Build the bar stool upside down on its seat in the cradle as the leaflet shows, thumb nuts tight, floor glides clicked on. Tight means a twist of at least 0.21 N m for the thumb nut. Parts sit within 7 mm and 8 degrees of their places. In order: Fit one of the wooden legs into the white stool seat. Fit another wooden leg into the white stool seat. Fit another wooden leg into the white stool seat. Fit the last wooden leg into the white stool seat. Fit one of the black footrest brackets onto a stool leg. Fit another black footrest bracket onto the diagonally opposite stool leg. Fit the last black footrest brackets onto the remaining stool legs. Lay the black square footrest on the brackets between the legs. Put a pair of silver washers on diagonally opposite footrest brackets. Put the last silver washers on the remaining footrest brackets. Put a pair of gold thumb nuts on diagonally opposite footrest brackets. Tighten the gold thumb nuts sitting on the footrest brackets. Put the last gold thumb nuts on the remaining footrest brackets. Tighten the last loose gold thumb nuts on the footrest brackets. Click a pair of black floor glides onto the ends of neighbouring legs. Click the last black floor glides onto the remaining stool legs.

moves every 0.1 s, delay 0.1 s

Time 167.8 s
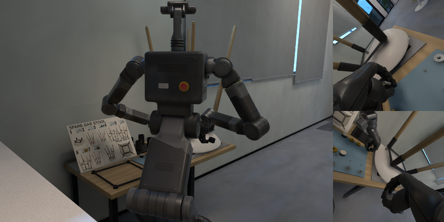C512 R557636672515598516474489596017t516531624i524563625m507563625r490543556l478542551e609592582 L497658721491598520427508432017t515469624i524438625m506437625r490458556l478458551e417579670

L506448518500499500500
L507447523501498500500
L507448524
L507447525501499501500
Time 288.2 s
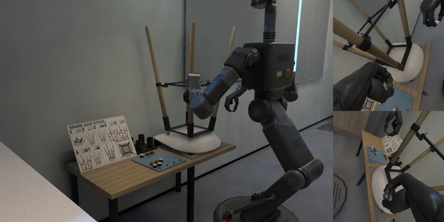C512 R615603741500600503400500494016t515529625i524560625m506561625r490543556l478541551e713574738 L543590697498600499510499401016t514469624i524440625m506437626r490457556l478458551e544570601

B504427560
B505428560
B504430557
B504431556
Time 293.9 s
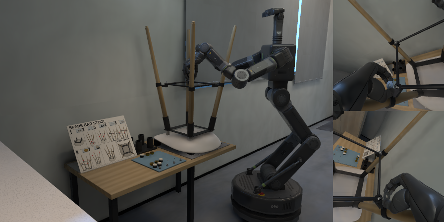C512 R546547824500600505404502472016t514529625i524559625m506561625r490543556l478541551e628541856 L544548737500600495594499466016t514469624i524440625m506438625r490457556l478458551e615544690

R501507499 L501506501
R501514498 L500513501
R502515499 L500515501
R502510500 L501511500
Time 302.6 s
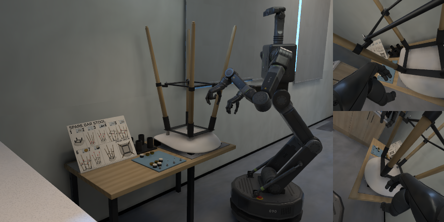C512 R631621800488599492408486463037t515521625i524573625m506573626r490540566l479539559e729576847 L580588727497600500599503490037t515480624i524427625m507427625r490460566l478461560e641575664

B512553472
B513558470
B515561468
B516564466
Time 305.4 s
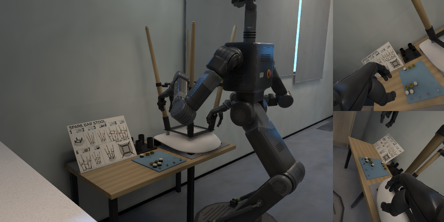C512 R578621709485599499402485513037t515521625i524573625m506573626r490540566l479539559e687576700 L499588670497600501582503442037t515480624i524427625m507427625r490460566l478461560e519575584

B528551478
B530555476
B530556475
B530556474
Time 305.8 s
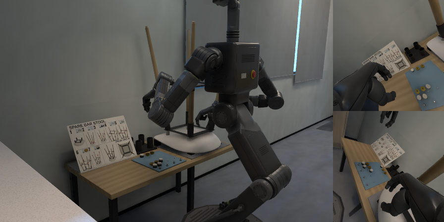C512 R558621701486599501403486520037t515521625i524573625m506573626r490540566l479539559e668576686 L476589667498600501578502438037t515480624i524427625m507427625r490460566l478461560e494575581

B529554476
B527550478
B523543481
B518534485
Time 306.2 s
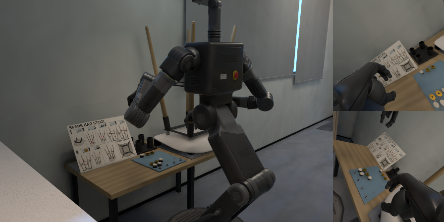C512 R540621694486599502405486526037t515521625i524573625m506573626r490540566l479539559e648576671 L456588666498600501574502432037t515480624i524427625m507427625r490460566l478461560e467575579

B512523490
B506512495
hold
hold
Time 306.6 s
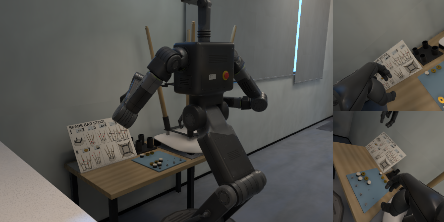C512 R532621692486599502405486529037t515521625i524573625m506573626r490540566l479539559e638575665 L447589667498600501572502430037t515480624i524427625m507427625r490460566l478461560e454575580

hold
hold
hold
hold
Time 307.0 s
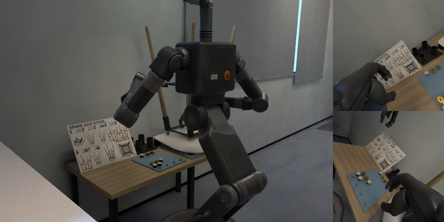C512 R533621692486599502405486529037t515521625i524573625m506573626r490540566l479539559e638576665 L448588667498600501572502430037t515480624i524427625m507427625r490460566l478461560e454575579

hold
hold
R500501501 L500501501
R500506500e502504506 L500506501e508513503
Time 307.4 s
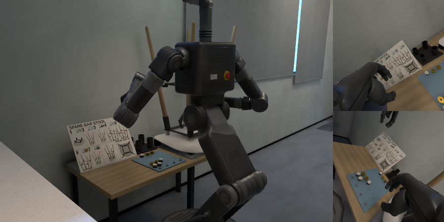C512 R533621692486599502405486529037t515521625i524573625m506573626r490540566l479539559e638576665 L448588666498600501572502430037t515480624i524427625m507427625r490460566l478461560e454575579

R499514500e503510510 L499515500e515527505
R500521500e503516512 L500522500e519537506
R500522501e502518511 L499523501e518537507
R500520501e502518510 L500520501e516534509
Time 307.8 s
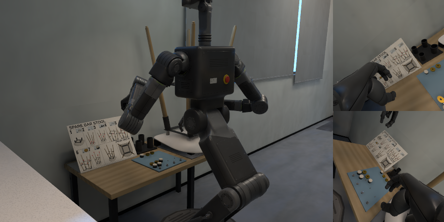C512 R533628692486599502405486529037t515521625i524573625m506573626r490540566l479539559e639579668 L448595666498600501572502430037t515480624i524427625m507427625r490460566l478461560e459584580

R499513501e501512508 L499512500e516526509
R499504501e501504506 Le513514507
Re500499503
hold
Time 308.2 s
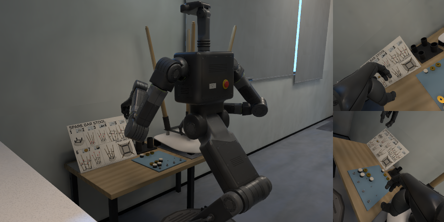C512 R533632692486599502405486529037t515521625i524573625m506573626r490540566l479539559e639584671 L448599667498600501572502430037t515480624i524427625m507427625r490460566l478461560e465595584

hold
hold
R487509504501501499500 L507513504500498500500
R475519510502502498500 L516526509500496499500
R464527515502503497500 L523538512499495499500
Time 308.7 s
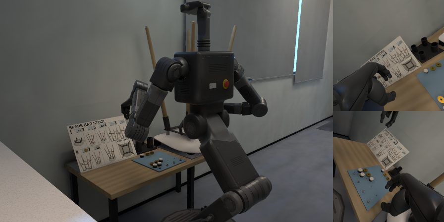C512 R531633693486599502405486529037t515521625i524573625m506573626r490540566l479539559e638585671 L449601667498600501573502431037t515480624i524427625m507427625r490460566l478461560e466596583

R459530519502504496500 L526543514499494499500
R456532521502504495500 L529547514500493500500
R456531522501504494500 L529546514500493500500
R455530524500504493500 L531547513500493500500e520506503
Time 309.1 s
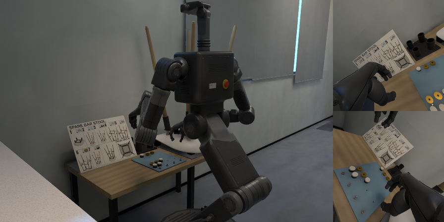C512 R516645700492599506406490533037t515521625i524573625m506573626r490540566l479539559e619597671 L459618672499600500578501438037t515480624i524427625m507427625r490460566l478461560e478600584

R454527525499503494500 L531546513500493499500e510502505
R453520527498501495500 L531545513500493499500e504500508
R452512529498499497500 L531544513500493499500e512502512
R452502530498497499500e450491535 L531545511500493500500e521504512
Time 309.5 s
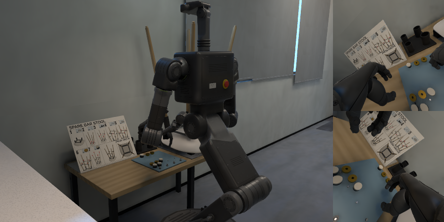C512 R498656710501600504407499537037t515521625i524573625m506573626r490540566l479539559e594602677 L472637677500600500584500446037t515480624i524427625m507427625r490460566l478461560e484602586

R454497529498495501500e456485540 L530545510500493500500e526505512
R463502525498495502500 L523542507500495500500e521503511
R474511518498496502500 L514536505501497500500
R487511509 L506522501
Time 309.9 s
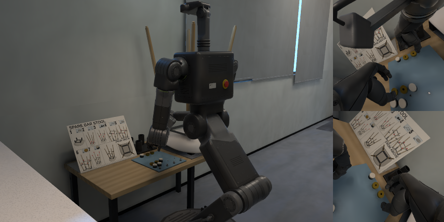C512 R480658722501600501405501531037t515521625i524573625m506573626r490540566l479539559e575597691 L484655681500600499589500454037t515480624i524427625m507427625r490460566l478461560e492604591

R495504503500499501500
hold
L500499500
hold
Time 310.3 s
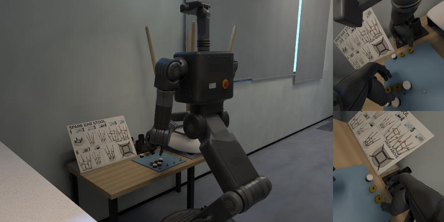C512 R476660724500600500404500529037t515521625i524573625m506573626r490540566l479539559e571595693 L485661682500600500589500454037t515480624i524427625m507427625r490460566l478461560e494604592

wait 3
R500499499
hold
R500500499
R500500499
hold
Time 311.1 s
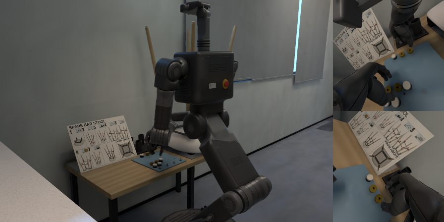C512 R476660724500600500404500529037t515521625i524573625m506573626r490540566l479539559e571595693 L485661682500600500589500454037t515480624i524427625m507427625r490460566l478461560e494604592

hold
R500509500 L500509500
R500519500 L500519500
R500525500 L499525501
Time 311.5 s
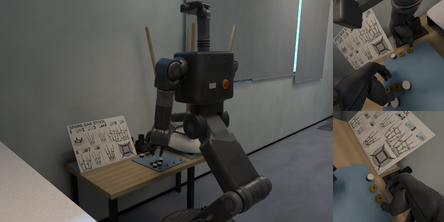C512 R476663724500600500404500529037t515521625i524573625m506573626r490540566l479539559e571595692 L485663682500600500589500454037t515480624i524427625m507427625r490460566l478461560e494604592

R500524500 L499524501
R500519500 L499520500
R500514500 L500514499
R500507500 L501507499
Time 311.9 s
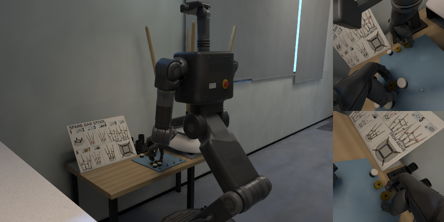C512 R476672724500600500404500529037t515521625i524573625m506573626r490540566l479539559e567595691 L485672682500600500589500454037t515480624i524427625m507427625r490460566l478461560e496604594

L501502500
hold
Rt500505500i500497500m500496500 Lt500496500i500503500m500502500
Rt500507500i500495500m500494500 Lt500494500i500505500m500504500
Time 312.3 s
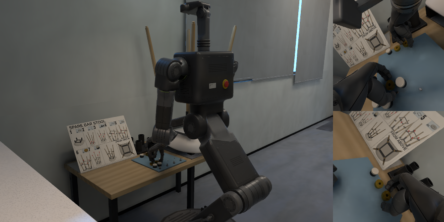C512 R476673724500600500404500529037t515521625i524573625m506573626r490540566l479539559e566595691 L485674682500600500589500454037t515479624i524427625m507427625r490460566l478461560e496604595

Rt500507500i500495500m500494500 Li500505500m500504500
Rt500506500i500495500m500494500 Lt500495500i500505500m500504500
Rt500500499i500495500m500494500 Lt500496500i500505500m500504500
Ri500494500m500499499 Lt500499500i500505500m500504500
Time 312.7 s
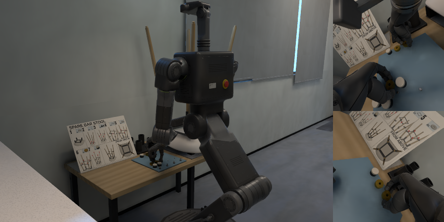C512 R476673724500600500404500529024t515527625i524567626m506566626r490540566l479539559e566595691 L485674682500600500589500454026t515473624i524433625m507432625r490460566l478461560e496604595

Rt500506498i499498499m500497498 Lt500497500i500501500m500501500
Rt501515497i499498499m500496498r500501498l500500498 Lt501490498i499504499m500503499r500500498l501500499
Rt502520495i499496498m500493497r500500497 Lt502483496i499506498m499505498r500500497l501500497
Rt501514497m500494498r500500497l501500497 Lt502482494i499508497m499507497r500500497
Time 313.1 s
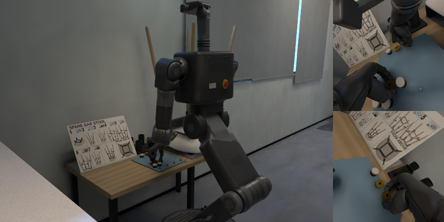C512 R476674724500600500404500529022t515529624i524566625m506566625r490540564l479539558e566595691 L485674682500600500589500454023t515472625i524435626m507434625r490460565l479461559e496604595

Rm500493497r500500497 Lt502482494i499510497m500509497r500500497l501500497
Rr500500497l501501498 Lt501483495r500500497
Rr500500497l500500498 Lr500500497l500500498
Lr500500497l500500498
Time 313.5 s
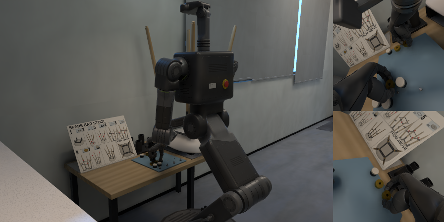C512 R476674724500600500404500529022t515529624i524566625m506566625r490540561l479540555e566595691 L485674682500600500589500454021t515471624i525435625m506434625r490460561l479461555e496604595

Rm500493498r500501497l500500498
Lt502483495r500499497l500499498
hold
Rr500501498l500501498
